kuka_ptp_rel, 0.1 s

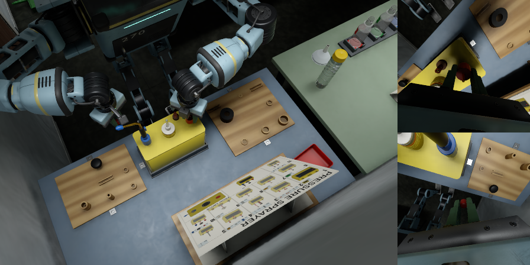R joints 140 60 -107 132 101 -84 41, 375 -244 242, -1 1 -100, 48 -87 -2, 15. L joints 123 11 -94 93 95 -87 -151, 471 -16 211, 0 0 -100, 80 60 0, 31. Torso joints 396. Base. Camera 895 -215 1141, -35 20 -92, 49 87 0

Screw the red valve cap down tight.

R: GRIP(7.8)
L: PTP_REL {A1 -0.09, A2 -0.02, A3 0.10, A4 -0.03, A5 -0.08, A6 -0.13, A7 -1.79}
L: GRIP(22.9)
